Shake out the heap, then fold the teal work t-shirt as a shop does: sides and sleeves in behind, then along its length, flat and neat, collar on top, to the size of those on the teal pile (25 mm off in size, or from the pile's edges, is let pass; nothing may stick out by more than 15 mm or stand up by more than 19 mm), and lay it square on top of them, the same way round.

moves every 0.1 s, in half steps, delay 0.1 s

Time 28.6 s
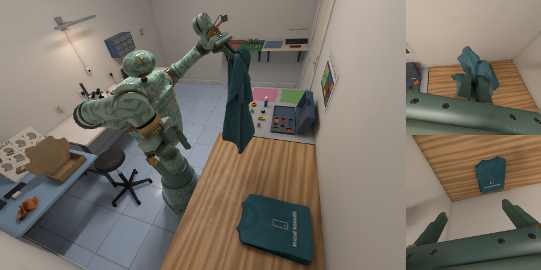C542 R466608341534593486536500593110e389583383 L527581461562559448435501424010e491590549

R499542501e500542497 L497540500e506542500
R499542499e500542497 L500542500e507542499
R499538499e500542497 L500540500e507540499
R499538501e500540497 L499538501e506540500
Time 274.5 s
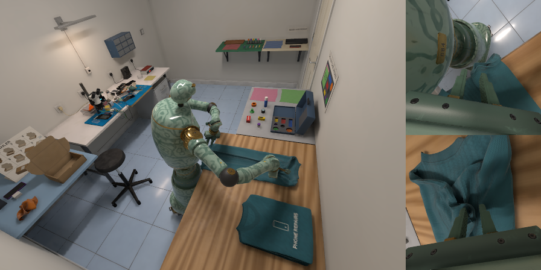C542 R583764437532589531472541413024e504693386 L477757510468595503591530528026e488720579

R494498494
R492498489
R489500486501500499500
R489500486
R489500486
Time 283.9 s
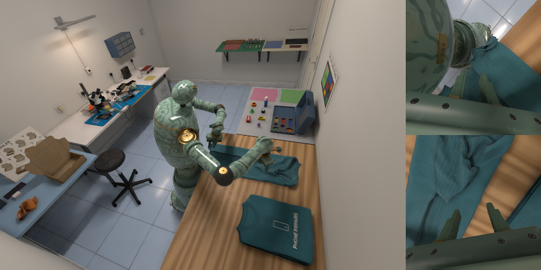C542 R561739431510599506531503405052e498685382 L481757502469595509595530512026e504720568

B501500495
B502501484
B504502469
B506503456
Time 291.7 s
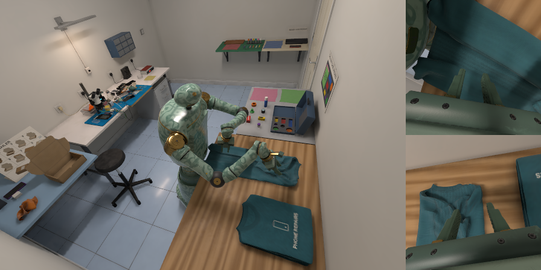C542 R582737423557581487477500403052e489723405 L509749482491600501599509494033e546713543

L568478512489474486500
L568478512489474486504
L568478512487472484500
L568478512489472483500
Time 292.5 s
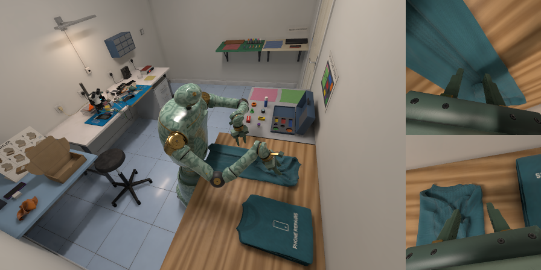C542 R582737423557581487477500403052e489723405 L540739487516598485593490535040e549708562

R507502496 L576488495487474487500e494514517
R514504492500500500497 L586500479484476490500
R517506492 L589506471486478491500
R517506492500500497500 L589506471486478491503
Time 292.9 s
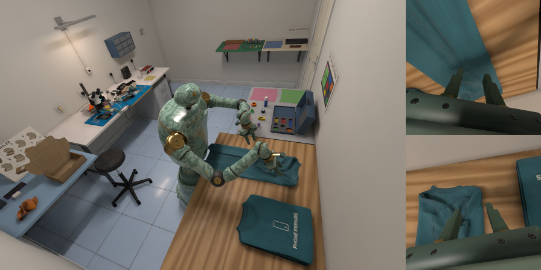C542 R585738422557581487477500403049e490722406 L559738484526594479584488553040e547713563

R518504490 L589506468484478490500
R517504489 L591506469484478490500
R516504490499500499500 L589506471484478490500
R517506492 L589504471484480490500
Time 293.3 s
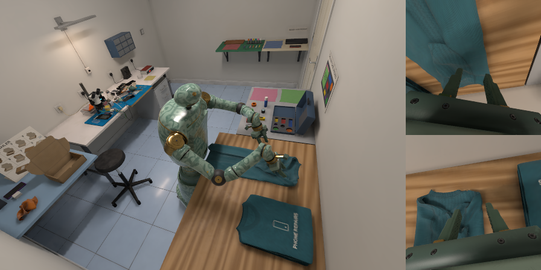C542 R589740420558580486477500403049e491720407 L579740478536590474573490568043e545717558

R518504490500500497500 L591504469483480491500
R518504490500500497497 L591504469483478491503
R517504492 L589504471484478490500
R517504492500500497500 L589504471484478490500
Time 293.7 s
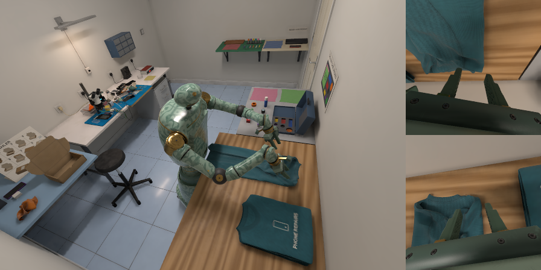C542 R594741418559580486477500403046e493719408 L600741472545585471560495580046e545717550

R516506490 L589504471484478490500
R516506490 L582502472484480490500
R510502493 L552500482490488493500
hold
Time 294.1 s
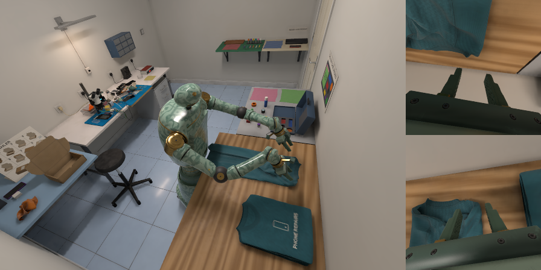C542 R597743416560579486477500403046e494717409 L616743467553580471548500587046e545713541

hold
hold
L499498499
hold
R499498501
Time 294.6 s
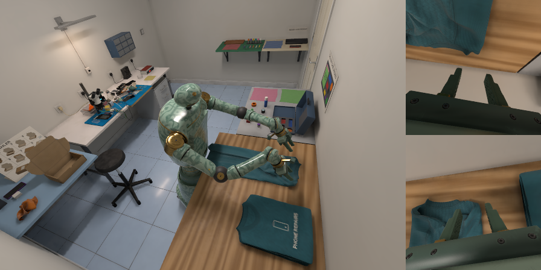C542 R597742416560579486477500403046e494717409 L616742466554579470549500587046e545713541

L499498499
hold
L499498499
hold
hold
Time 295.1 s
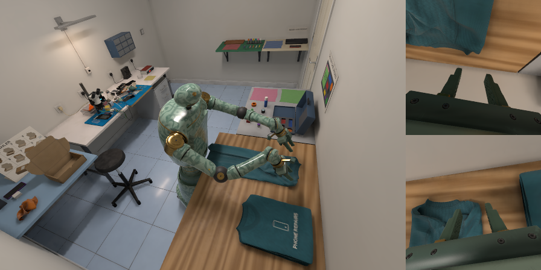C542 R597742416560579486477500403046e494717409 L616742466554579470549500587046e545713540

R504520516500500503494 L493520490501500501494
R510540530 L487540476503500503500
R511548534501500504494 L486548472501500504494
R511548534503498506500 L485548473501500504500
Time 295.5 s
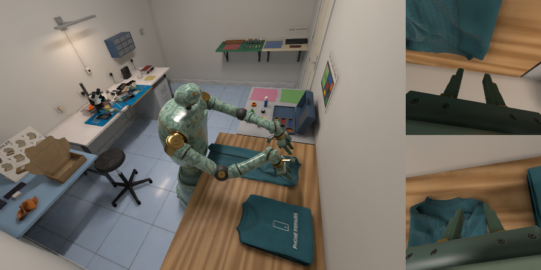C542 R599750421558581487478500403037e496718413 L614750462552581471548500587034e544715536

R510546535501498507494 L485548473503500506494
R508544534500500506500 L486544474
R506534520500500503494 L490536484501500501494
R500522506500500500500 L496528496
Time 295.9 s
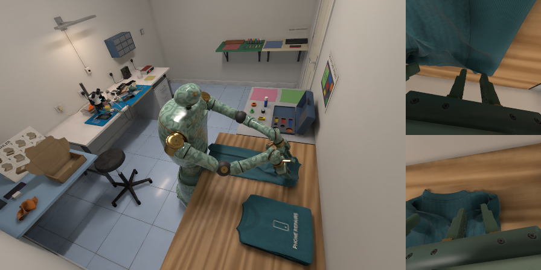C542 R601759427555583488478500402025e499718420 L612760457549583473548500587022e541716530

R497516500500500500494 L500522500500500500494
R499516501 L499520501
R499516501500500500495 L499522501
R499516501 L500522500
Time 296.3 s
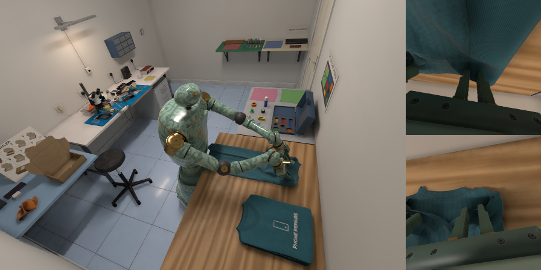C542 R601763427554583488478500402014e499719421 L612765457549583473548500587016e540717529

R500512500 L499514499
R500506500 L499508501500500500497
R497504500 L499506501
R497506500 L499504501
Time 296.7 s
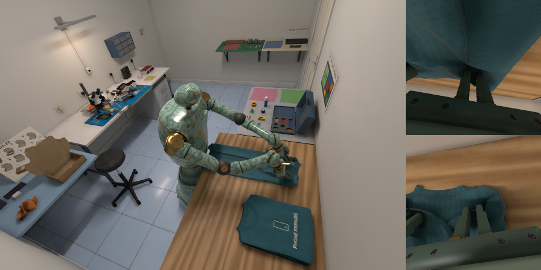C542 R601765427555583488478500402014e499719422 L612768457549583473548500587013e539718528

hold
L500500500
hold
hold
hold
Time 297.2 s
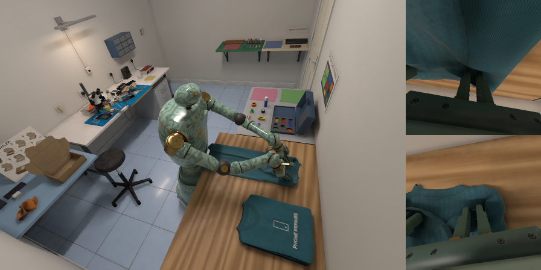C542 R601766427555583488478500402014e499719422 L612768457549583473548500587013e539718528

hold
L499500501
hold
L500500503
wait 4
R499502496 L499500501
R497504492
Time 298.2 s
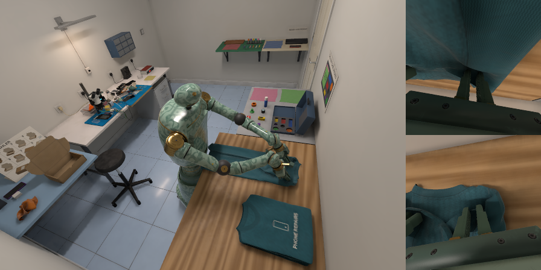C542 R601766427555583488478500402014e499719422 L612768457549583473549500587013e539718529

R494504489
R493500484
R493500482
R494500480
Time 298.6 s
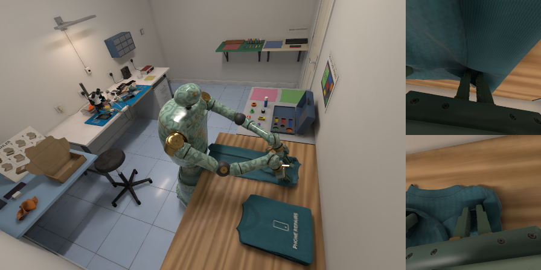C542 R600767424555583488478500402014e497720419 L612768457549583473548500587013e539718529

R494500480
R493500482
R494502483
R497504486
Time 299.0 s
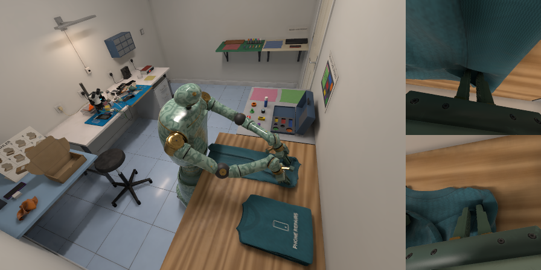C542 R599767420555583488478500402013e496721417 L612768457549583473548500587013e539718529

R497504489
R497504489
hold
hold
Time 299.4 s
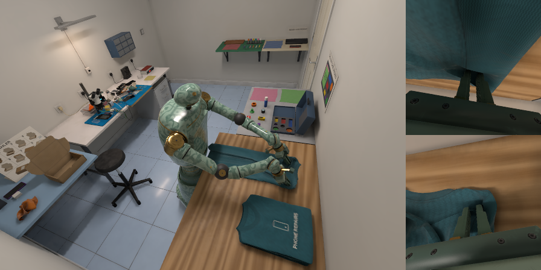C542 R598767418555583488478500402013e496721416 L612768457549583473548500587013e539718529

hold
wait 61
L500500503
L501498507
L504498510
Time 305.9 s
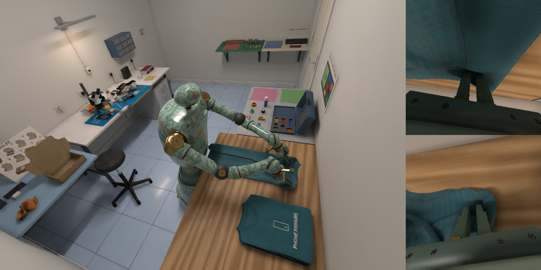C542 R598767418555583488478500402013e496721416 L612768458549583473548500587013e540719529

R499504499 L507500513
R500504500 L506500514
R500504503 L504498513
L506500514
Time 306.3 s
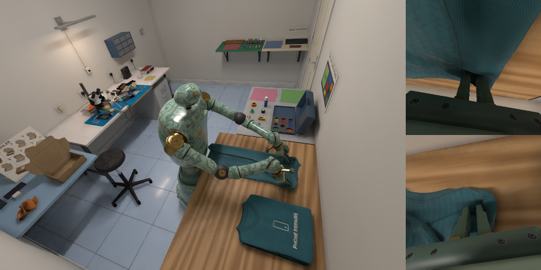C542 R598767418555583488478500402013e496721416 L613768461549583473549500587013e540719532

R500504503 L507500513
R501504504 L506500511
R501504504 L504500513
R501504504 L506500514
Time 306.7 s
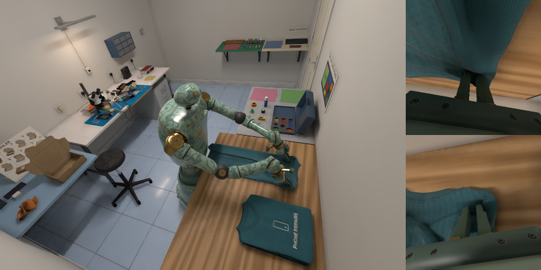C542 R599767418555583488478500402014e496721416 L614768463549583473548500587013e541719534

R500504506 L506500514
R500504506 L504500513
R500504506 L504500513
hold
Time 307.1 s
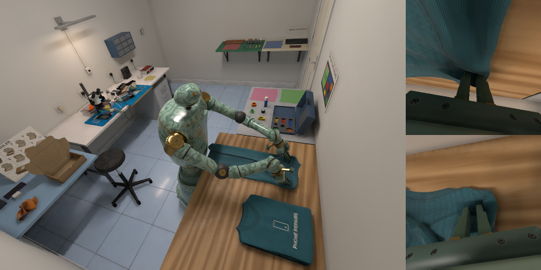C542 R599767419555583487478500402014e496721417 L615768466549583473549500587013e541720536

R501504504
L500500500
hold
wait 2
R500490503 L501490501
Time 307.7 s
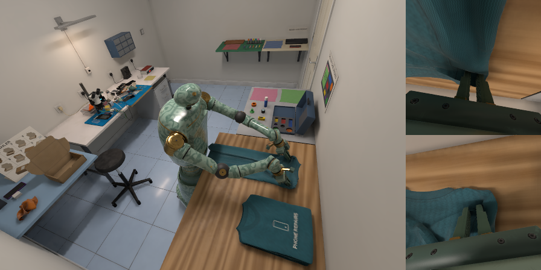C542 R599767419555583487478500402014e496720417 L616768467549583473548500587013e541720537

R500478503 L501478501
R501470501 L500472500
R500470500501500499508 L497474500500500500509
R499478490506502497500 L506478503496496501500
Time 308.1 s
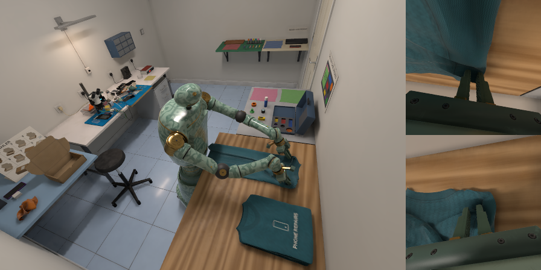C542 R599763419555583488478500402018e497719416 L616764467549583473548500587013e542719538

R501486482510506496508 L513484504490494504513
R502490476511506497500 L516488504489494506500
R500490477511506497508 L517488506489494506508
R500488477510506496500 L516486507489494506500
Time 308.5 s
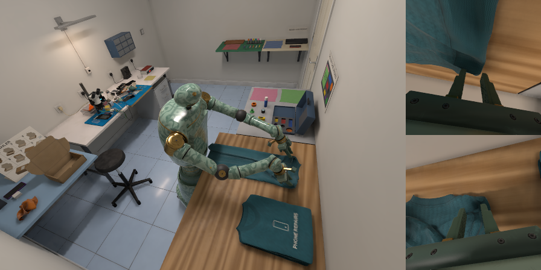C542 R599760415556583492475507404038e496719413 L619760468548582469545507589038e543717538

R502490479510506496500 L514488506490494504500
R501492487 L510492504
hold
R499498501501500499500
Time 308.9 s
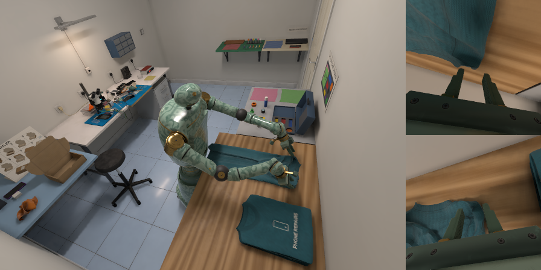C542 R600758412557582494472513405038e495718411 L621759468547582466542513590038e544716538

hold
R499500499
R499502499 L497502500
R500512500 L499512499499500501500
